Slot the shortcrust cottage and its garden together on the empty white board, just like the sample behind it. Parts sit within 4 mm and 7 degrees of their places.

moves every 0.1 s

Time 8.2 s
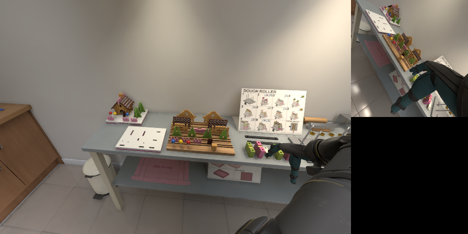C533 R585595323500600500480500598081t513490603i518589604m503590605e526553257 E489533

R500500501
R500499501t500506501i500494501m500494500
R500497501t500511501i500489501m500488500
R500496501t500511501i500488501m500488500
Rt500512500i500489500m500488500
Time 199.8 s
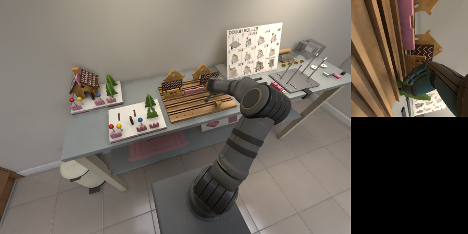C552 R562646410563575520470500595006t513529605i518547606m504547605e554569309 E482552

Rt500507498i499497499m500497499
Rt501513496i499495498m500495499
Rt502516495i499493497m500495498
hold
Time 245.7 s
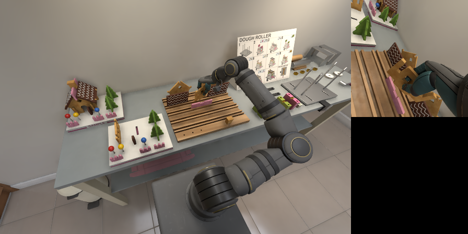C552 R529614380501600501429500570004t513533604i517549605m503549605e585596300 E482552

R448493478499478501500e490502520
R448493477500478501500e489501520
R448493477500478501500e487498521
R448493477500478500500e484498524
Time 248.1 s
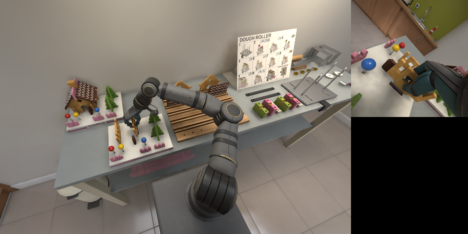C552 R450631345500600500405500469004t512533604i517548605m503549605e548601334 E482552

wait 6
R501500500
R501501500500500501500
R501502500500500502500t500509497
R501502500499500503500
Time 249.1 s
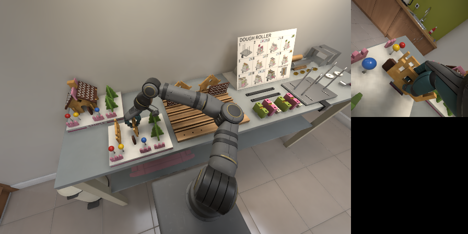C552 R450632345499600500405499469004t512532604i517548605m503549605e548602334 E482552

hold
R501501500499499502500
R501501500500499502500
R502502500500499503500
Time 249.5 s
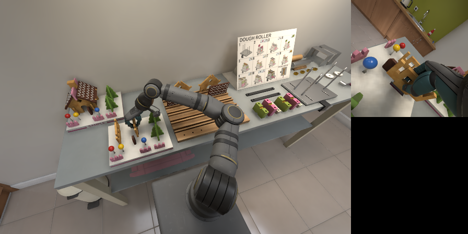C552 R451632344496600499405496469004t512532604i517548605m503549605e549603334 E482552

R502502500
R501503500
R500504500
R500506500
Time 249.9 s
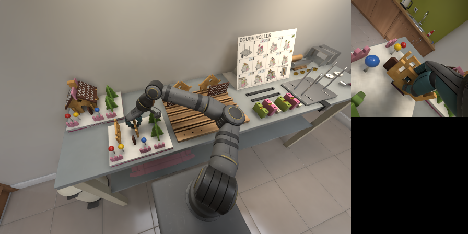C552 R451634344494600499405494468004t512532604i517548605m503549605e550605334 E482552

R500506500
R501506500
R501506500
R501506500
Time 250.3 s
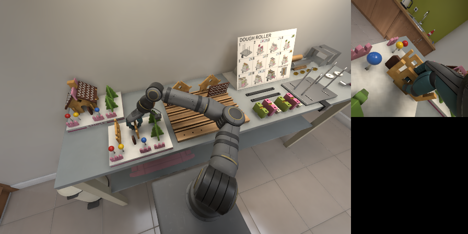C552 R451636344494600499405494468004t512532604i517548605m503549605e551606334 E482552

R500506500
R500506500
R500505500
hold
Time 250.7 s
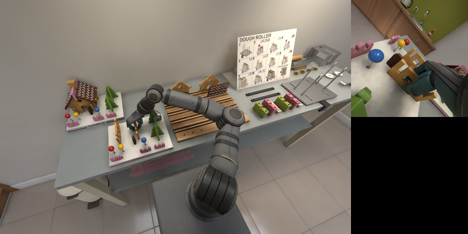C552 R451638344494600499405494468004t512532604i517548605m503549605e551606333 E482552

hold
hold
hold
Rt500507497i500495498
Rt500503499i500498499m500499499
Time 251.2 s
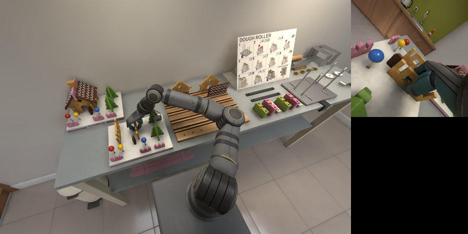C552 R451638344494600499405494468004t512532604i517548605m503549605e551606333 E482552

Rt500499500i500501500m500501500
Rt500499500i500501500m500502500
Rt500498500i500502500m500502500
Rt500498500i500502500m500502500
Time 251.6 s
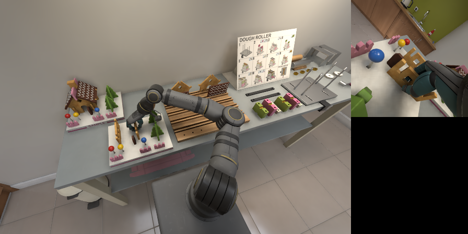C552 R451638344494600499405494468007t511530604i517550605m503551605e551606333 E482552

Rt500497500i500503500m500503500
Rt500497500
Rt501497500
Rt501497500i500501500
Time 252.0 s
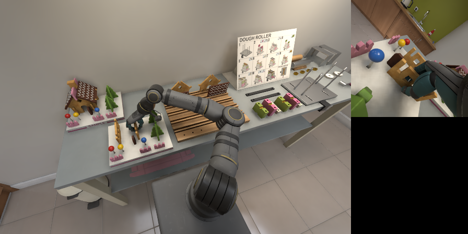C552 R451638344494600499405494468013t512527604i517553605m503553605e551606333 E482552

R500499500t501498501
R500493500i500501501
R500484500
R501468501t500499500e497490501
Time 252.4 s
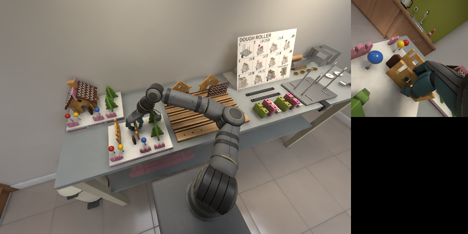C552 R451636344494600499405494468016t512525605i517554606m503554605e551605333 E482552

R502455502500501501500
R507449508499505500500
R513451515499510500500
R519462521499515500500
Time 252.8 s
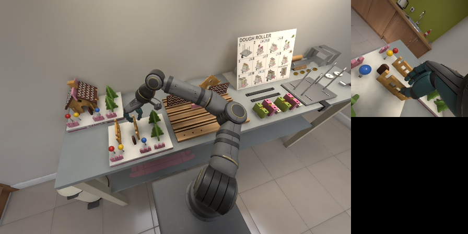C552 R453620347494600499404494474017t512524604i517554606m503554605e551598333 E482552

R522473524500519500500t501501500e516485490
R523483526500522499500e516489490
R523488527499522499500
R523491527499522499500
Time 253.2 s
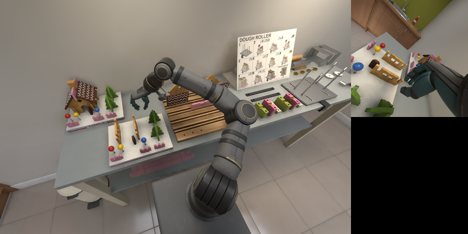C552 R461611356495600500400495499016t513525604i517554606m503554605e556593329 E482552

R523493527499522499500
R523494526500523499500
R523496527500522499500
R523497527500522499500
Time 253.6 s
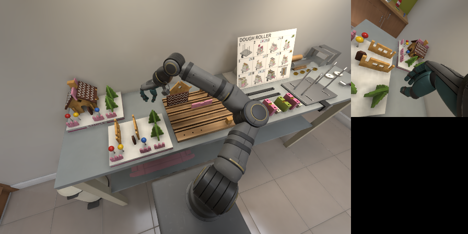C552 R469609366496600500404496527016t513525604i517554606m503554605e562589325 E482552

R524498527500522499500e509491490
R524498527500523499500e508492491
R524498527500522499500
R523498527500522499500
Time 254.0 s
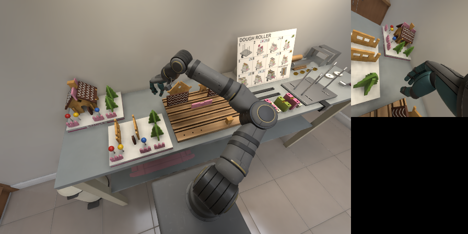C552 R477609374497600501413497550016t513525604i517554606m503554605e565586321 E482552

R523499527500522499500
R523499527499522499500
R523498527500522499500
R524498527500522499500
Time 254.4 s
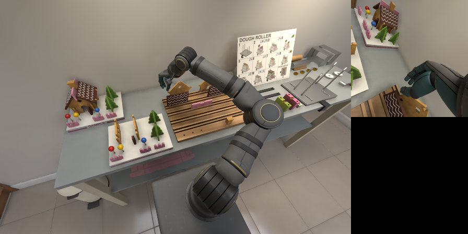C552 R486608385498600500433499574016t513525604i517554606m503554605e565581319 E482552

R524498527500523499500e496491497
R524498528499523499500
R525499530500522499500
R528499533500518499500
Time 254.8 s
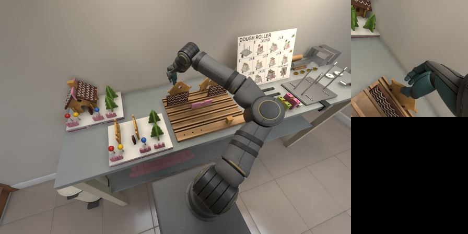C552 R495607396499600500457500590016t513525604i517554606m503554605e563577318 E482552

R529501533500514499500
R522506525500508500500
R512510514
R504508505
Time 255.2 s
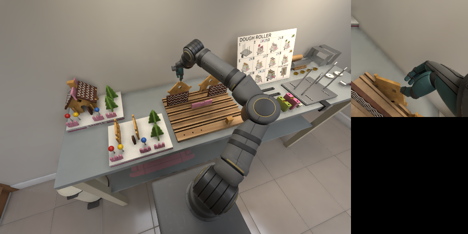C552 R504609405500600500469500595016t513525604i517554606m503554605e561577320 E482552

hold
hold
R500500500
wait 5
R499504500e501504502
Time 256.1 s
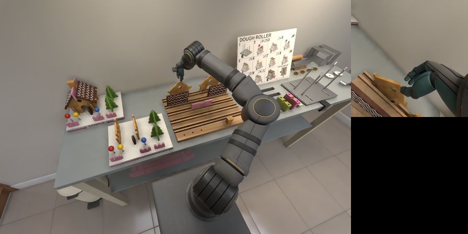C552 R504610405500600500469500595016t513525604i517554606m503554605e561578320 E482552

R498511499e502505502
R498522499e504508502
R499530500500501500500e505509502
R499535500e506511502
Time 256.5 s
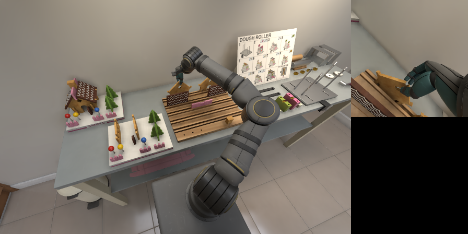C552 R503617405500600500469500595016t513525604i517554606m503554605e563581320 E482552

R500534500t500503500i500496499m500498500e505510502
R500527500t500505500i500493500m500496501e504509501
R500518500i500494500
R500510500t500505500i500494500m500495500
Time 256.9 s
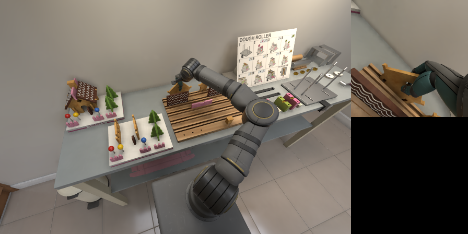C552 R503627405500600500470500595008t513529605i518549606m503551606e564584321 E482552

Rt500504500i500493500m500494500
Rt500499500i500499500m500494500
Rt500502499i500497499m500499499
Rt500509497i500494497m501499498
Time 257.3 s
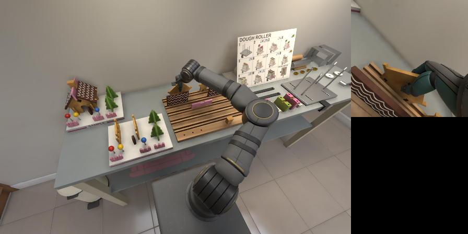C552 R503628405500600500470500595006t513528605i518546606m503546606e564584321 E482552

R500499500t501515495i499492497m501499498
R500493500t501517494i499490496m500497498
R500485500t501515495
R497470498m500496498
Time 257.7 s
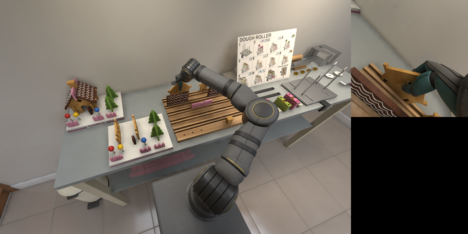C552 R503626405500600500470500595003t513531604i518546606m503547605e564583321 E482552

R492458494e493485498
R482453485e490481497
R472456477e488479496
R462463469e486478496
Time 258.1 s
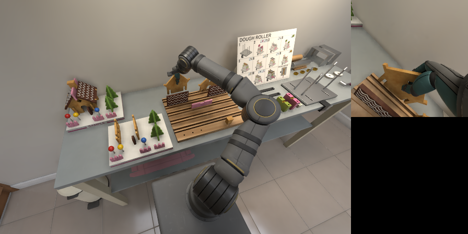C552 R499613402500600500470500595003t513531604i518546606m503547605e561577319 E482552

R457471465e484479497
R454478463e483480497
R453483462e481482498
R452487461e479483499
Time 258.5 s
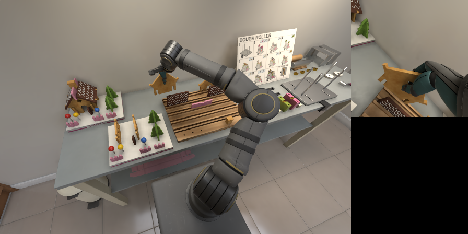C552 R484603389500600500470500595003t513531604i518546606m503547605e555569318 E482552

R452490460e476484500
R452492460e474485500
R451492460e471485500
R451492460e468486500
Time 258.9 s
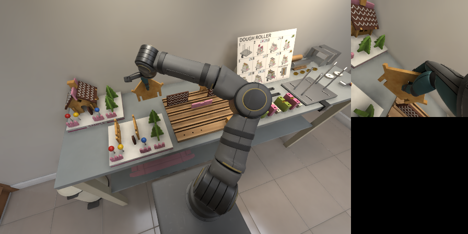C552 R464599373500600500470500595003t513531604i518546606m503547605e546564318 E482552

R451493461e466487499
R452498461t503514495i499489496e464490499
R454503462e464492499
R460513467e468496500
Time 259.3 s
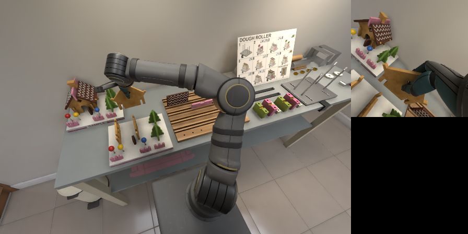C552 R446598358500600500470500595003t513531604i518546606m503547605e533560318 E482552

R469521474e475499501
R482524485
R492521493
R498513499
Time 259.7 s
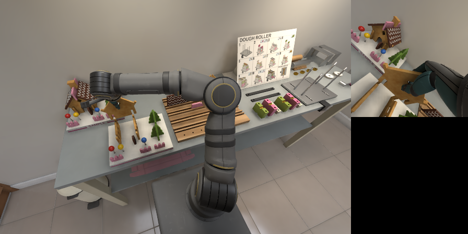C552 R437606351500600500470500595003t513531604i517546606m503547605e526559318 E482552

hold
hold
hold
hold
R501499500
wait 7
R502499501
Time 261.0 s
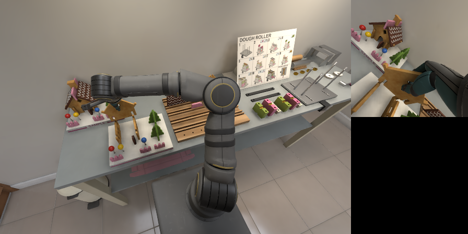C552 R437607351500600500470500595003t513531604i517546606m503547605e526560318 E482552

hold
hold
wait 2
R500500500
R500501500501500501500
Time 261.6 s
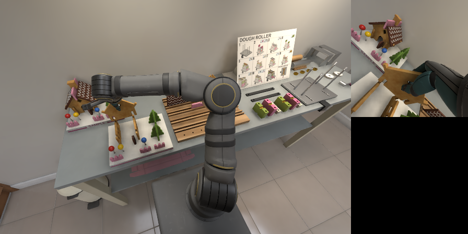C552 R437607351500600500470500595003t513531604i517546606m503547605e526560318 E482552

R500501501501500502500
R501501501
R501502501501500502500
R501503500
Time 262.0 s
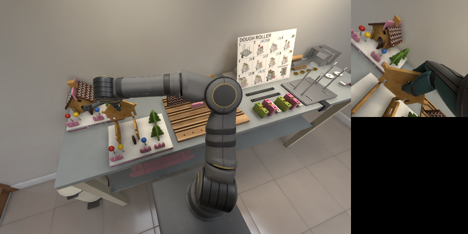C552 R437608351498600501470498595003t513531604i517546606m503547605e527560318 E482552

R501504500
R501504500500501501500
R501505501
R501506501
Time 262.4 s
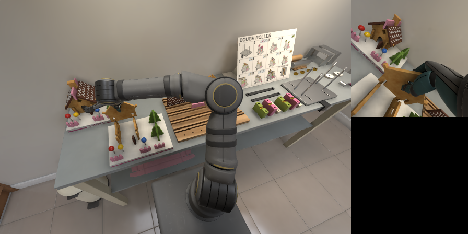C552 R437610351496600502470497595003t513531604i517546606m503547605e528559318 E482552

R501506500
R500506500
R500505500
R500505500
